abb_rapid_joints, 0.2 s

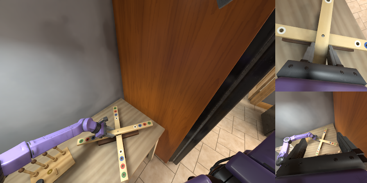R joints -20 124 -84 81 75 130 -22, 344 -275 1607, 67 42 -61, 43 -89 -15, 94. L joints 80 38 72 88 106 48 -74, 514 52 892, -2 -61 -80, -100 4 0, 40. Torso joints 837. Base. Camera 132 -27 1564, 74 -24 -63, -31 -95 0
T_ROB_R: MoveAbsJ [-19.7,123.5,-84.3,80.6,75.1,130.1,-22.4], vmax, fine, tool0;
T_ROB_R: g_MoveTo 94.0;
T_ROB_L: MoveAbsJ [80.0,37.7,71.9,87.5,105.8,47.5,-74.1], vmax, fine, tool0;
T_ROB_L: g_MoveTo 39.5;
Set_torso [837.0];
Set_base [0.0,0.0,0.0];

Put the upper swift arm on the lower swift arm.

T_ROB_L: MoveAbsJ [78.9,37.2,72.1,86.5,106.2,47.1,-75.0], vmax, fine, tool0;
T_ROB_L: g_MoveTo 29.6;
